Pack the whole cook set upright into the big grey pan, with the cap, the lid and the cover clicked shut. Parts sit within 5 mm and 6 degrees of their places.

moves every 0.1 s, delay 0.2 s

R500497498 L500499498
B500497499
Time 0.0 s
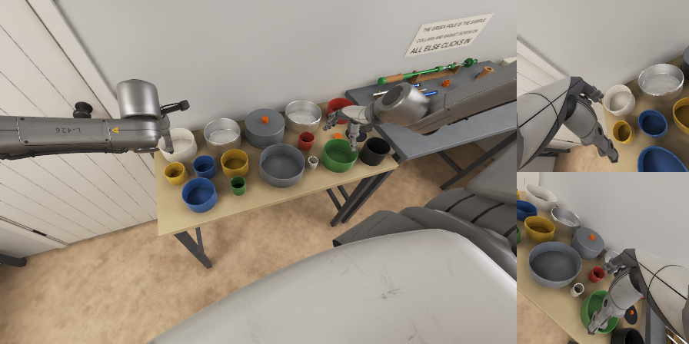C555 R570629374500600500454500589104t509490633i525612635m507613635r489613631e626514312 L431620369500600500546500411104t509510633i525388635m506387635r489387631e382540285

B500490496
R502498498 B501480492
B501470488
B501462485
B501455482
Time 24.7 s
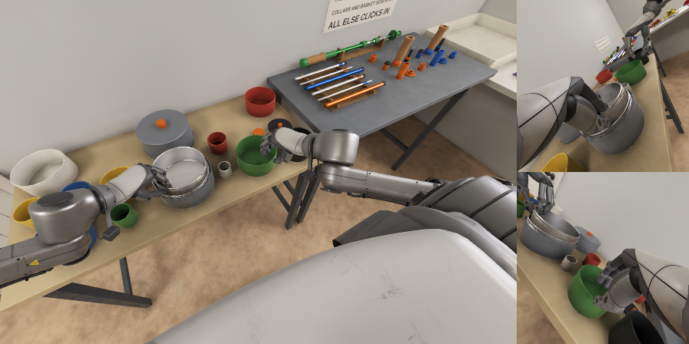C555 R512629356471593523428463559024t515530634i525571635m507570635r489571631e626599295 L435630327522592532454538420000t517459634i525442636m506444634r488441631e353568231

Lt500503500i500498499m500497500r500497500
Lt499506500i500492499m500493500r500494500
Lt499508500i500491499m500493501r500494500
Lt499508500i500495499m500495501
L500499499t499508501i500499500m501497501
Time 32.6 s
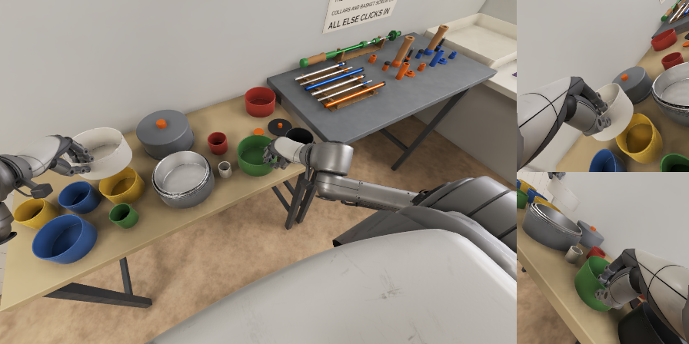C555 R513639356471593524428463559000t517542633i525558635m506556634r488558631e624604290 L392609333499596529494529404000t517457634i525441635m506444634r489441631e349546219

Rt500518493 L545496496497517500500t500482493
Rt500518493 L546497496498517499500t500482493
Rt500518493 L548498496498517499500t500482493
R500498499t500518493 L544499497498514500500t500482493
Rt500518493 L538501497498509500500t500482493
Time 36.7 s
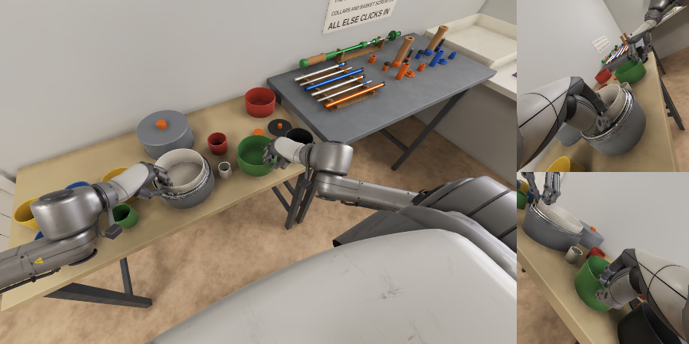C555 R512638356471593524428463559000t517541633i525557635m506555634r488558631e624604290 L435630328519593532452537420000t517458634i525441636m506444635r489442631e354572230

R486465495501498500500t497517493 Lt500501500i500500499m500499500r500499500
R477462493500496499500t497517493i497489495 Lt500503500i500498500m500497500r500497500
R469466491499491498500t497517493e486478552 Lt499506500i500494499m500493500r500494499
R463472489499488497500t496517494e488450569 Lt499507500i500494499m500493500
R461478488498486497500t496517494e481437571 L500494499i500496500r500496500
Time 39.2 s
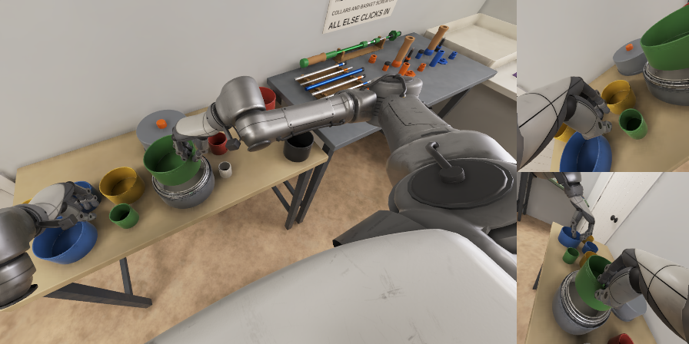C555 R457611340479598502403479506000t517541634i525557635m506555634r488558631e579575352 L393624307501599513539511409015t516465634i525434635m506434635r489433631e350558208

Rt494517493 L475504488494483500500
Rt494517493 L474504488495484500500e499492500
Rt494517494 L475505488496486500500
Rt494517494 L479506489497491500500
Rt494517494 L483507491498496500500
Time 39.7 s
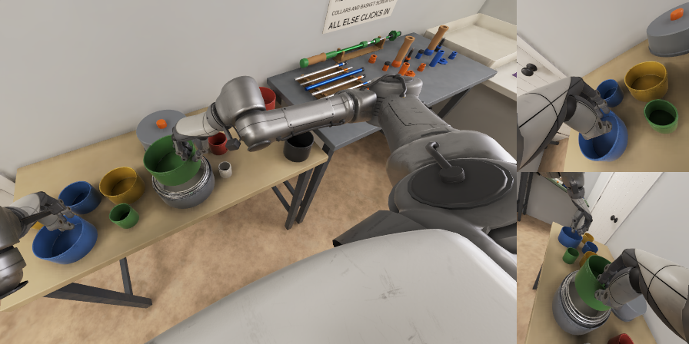C555 R457611340479598502403479506000t517541633i525557635m506555634r488558631e579575351 L379627301500600503567503425015t516465634i525434635m506434635r489433631e349555207

Rt494517493 L490505494
Rt494517493
Rt494517493
Rt493517494 L501499500
Rt493517494
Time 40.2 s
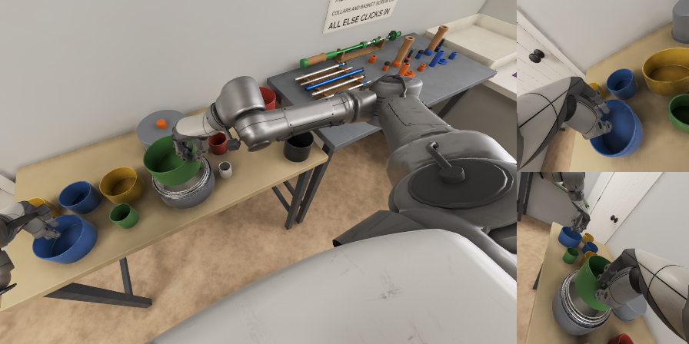C555 R457611340479598502403479506000t517541633i525557635m506555634r488558631e579575352 L371630297500600500573500431015t516465634i525434635m506434635r489433631e350553204

Rt493517494
Rt493517493
R502499500t493517493 L502499500
Rt493517493
Rt493517493
Rt493517494
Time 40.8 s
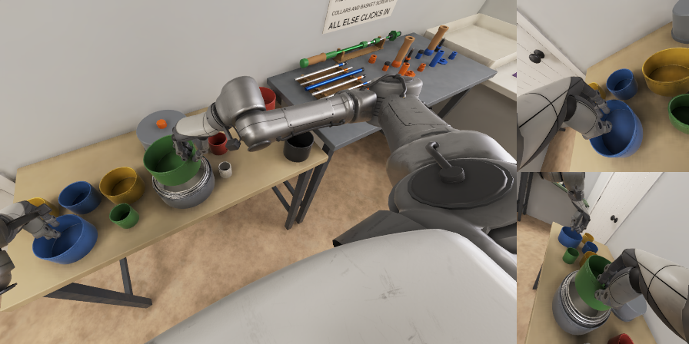C555 R457611340479598502403479506000t517541633i525557635m506555634r488558631e580575352 L371630297500600500573500431015t516465634i525434635m506434635r489433631e350553204

Rt493517494
Rt493517494 Li500499500
Rt493517493 Lt498510502i501485501m501493501r500499500
Rt493517493 Lt494535501i502458497m501470501r500486501
Rt493517493 Lt491559490i500441486m501444491r500456497
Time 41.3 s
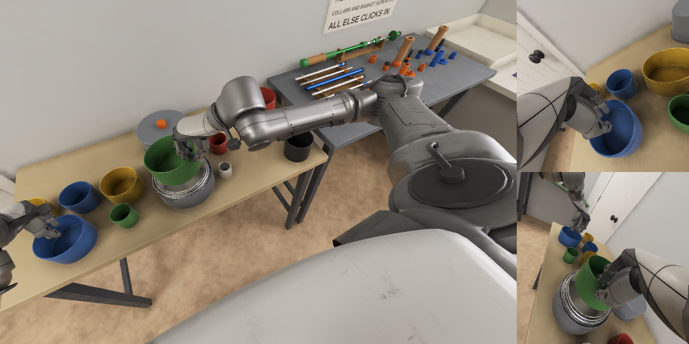C555 R457611340479598502403479506000t517541634i525557635m506555634r488558631e580575351 L371630297500600500573500431015t516465634i525434635m506434635r489433631e350554204

Rt493517494 Lt492559481i499443477m500437480r500436484
Rt493517494 Lt495541479r500445479
Rt493517494 Li499483487
Rt493517493 Li500495495m499491492
Rt493517493 Li500498498r500494495
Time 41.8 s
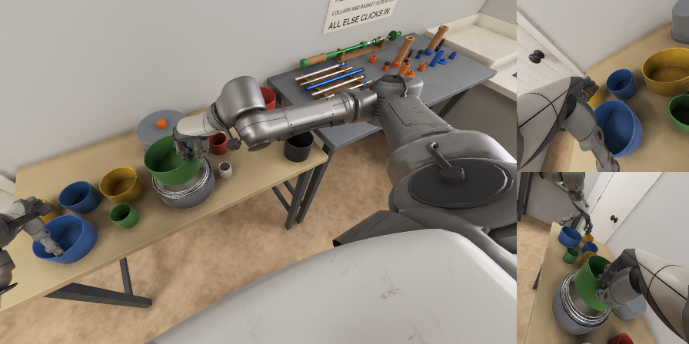C555 R457611340479598502403479506000t517541634i525557635m506555634r488558631e580575351 L371630297500600500573500431104t507522626i525363617m507366620r489371619e349554204

Rt493517493 Lr500496496
Rt493517494i497490496 Lt500505495i500500501m500501501r500500501
R500502499500499499500t493517494 Lt501492507i500504504m500505505r500506506
R500508499500499498500t493517494 Lt501489509i500508507m500508508r500509509
R499512499500500498500t493517493i498489495 Lt501491507i500510509m500510509r500511509
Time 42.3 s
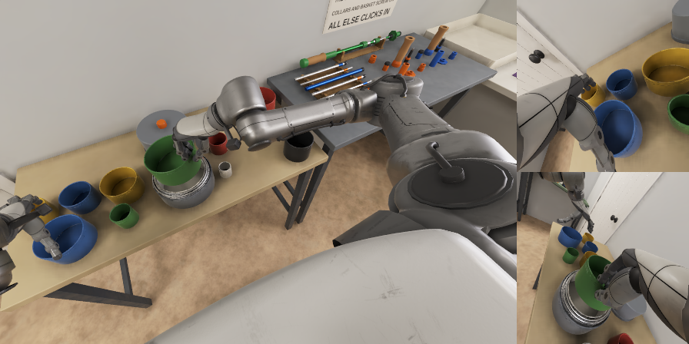C555 R457611340479598502403479506000t517541633i525557635m506555634r488558631e580575351 L371630297500600500573500431104t506538616i525358612m506357612r489358609e349554204

R499513499t493517493 Lt501494503i500511509m500511509
R501514499500500502500t493517493 Li500510508m500505504r500506504
R503515499500500505500t493517493 Li500505504m500505504r500504503
R505516500500500507500t493517493 Lt500500501i500503503
R506517500501500508500t493517493i499489496 Li500501501m500503502
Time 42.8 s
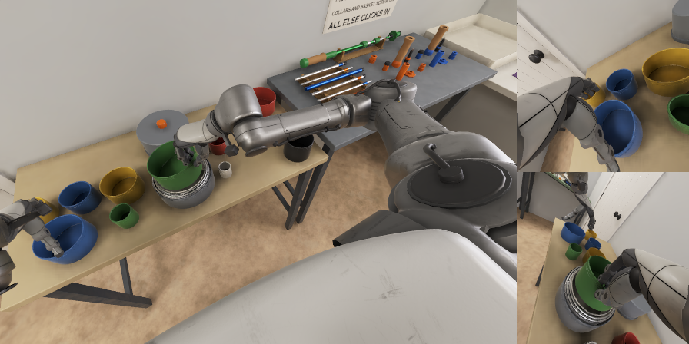C555 R457617340480598502402480506000t517541633i524558635m506555634r488558631e579579350 L372630297500600500573500431104t507526625i525372624m506371625r489371621e350554204

R505518499501500508500t493517493 Lt500499500
R504519499500500507500t493517494 Lt500498500
R503513500500500504500t493518493 Lt499500500i500502501m500501501
Rt493518493i497490496 L501499500t500502499i500499500m501500500
Rt493518493 Lt500499500i500499500
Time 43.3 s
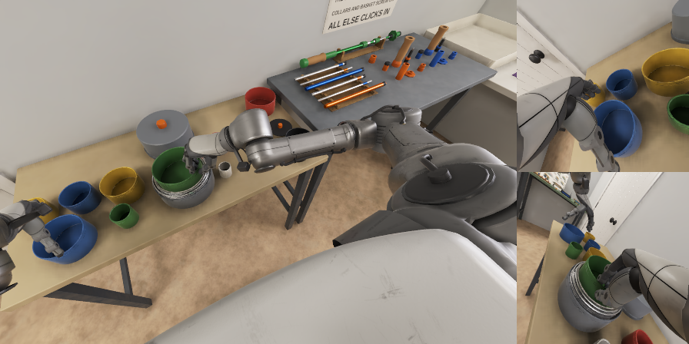C555 R458627340468595502406468505000t517541633i526557635m506555634r488558631e586591342 L371630297500600500573500431104t507524626i525375627m506374627r489374623e349554204

Rt493518493 Li500499500
Rt493518493
R500499499t493518493 Li500501500m499500500
Rt494516494i499490496
Rt497507497i499496498m500498499r500499499 L501499499
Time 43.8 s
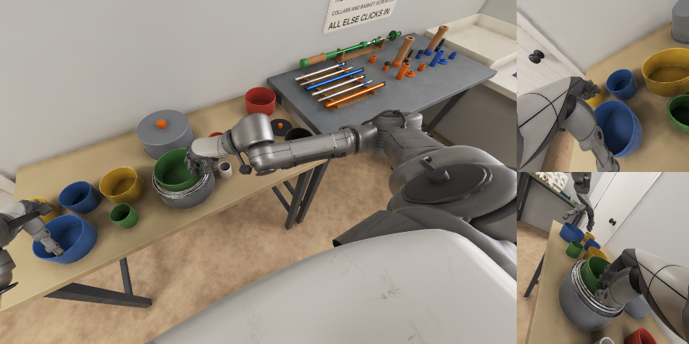C555 R458629340467594502406467505000t517541633i524558635m506555634r488558631e586592341 L371630298500600500573500431104t507523626i525374627m507374627r489374623e349554204

R500499500t500499500i499500500m500501500r500501500
Ri499501500
R501499499i500501500m500501500r500501500
Rt500499500m500501500r500501500
Rt500498500i500502500m500502500r500502500
